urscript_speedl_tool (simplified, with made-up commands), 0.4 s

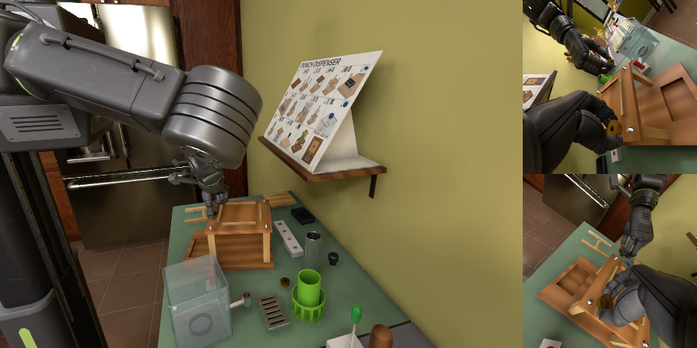R -145 358 632, 0 100 -9, 0 9 100, 19, tips 12 22 104, 20 54 105, 5 54 106, -8 35 47, -18 35 43. L -161 365 796, 31 94 11, -52 7 85, 19, tips 12 -21 104, 20 -53 105, 5 -51 105, -8 -36 47, -18 -35 43. Base. Camera 549, -1 36 93, 100 2 0

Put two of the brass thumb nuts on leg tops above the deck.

right: speedl(in_tool([0.004, 0.002, 0.003, 0.00, 0.00, 0.00]), a=5)
right: rq_move(241)
right: set_thumb([0.000, 0.000, 0.000])
right: set_index([0.000, 0.000, 0.000])
right: set_middle([0.000, 0.000, 0.000])
right: set_ring([0.000, 0.000, 0.000])
right: set_little([0.000, 0.000, 0.000])
left: speedl(in_tool([0.000, 0.000, 0.000, 0.00, 0.00, 0.00]), a=5)
left: rq_move(243)
left: set_thumb([0.000, 0.000, 0.000])
left: set_index([0.000, 0.000, 0.000])
left: set_middle([0.000, 0.000, 0.000])
left: set_ring([0.000, 0.000, 0.000])
left: set_little([0.000, 0.000, 0.000])
set_base([0.000, 0.000, 0.000])
